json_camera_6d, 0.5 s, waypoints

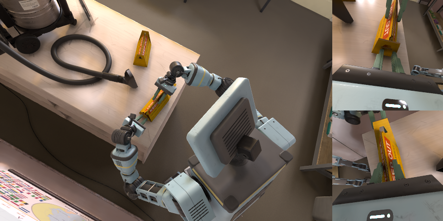R -52 -61 1133, -51 76 40, -80 -59 10, 28. L -128 44 1106, 39 -39 83, 81 58 -11, 22. Base. Camera 1129, 14 -35 -93
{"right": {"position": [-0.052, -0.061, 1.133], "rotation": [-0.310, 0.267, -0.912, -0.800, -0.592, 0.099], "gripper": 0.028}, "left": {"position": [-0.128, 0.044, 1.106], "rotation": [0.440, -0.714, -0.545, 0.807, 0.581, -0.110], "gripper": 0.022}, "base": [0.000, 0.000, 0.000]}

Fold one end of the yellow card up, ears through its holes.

{"right": {"position": [-0.052, -0.059, 1.137], "rotation": [-0.312, 0.273, -0.910, -0.800, -0.592, 0.097], "gripper": 0.019}, "left": {"position": [-0.118, 0.031, 1.112], "rotation": [0.439, -0.712, -0.548, 0.806, 0.582, -0.110], "gripper": 0.022}, "base": [0.000, 0.000, 0.000]}
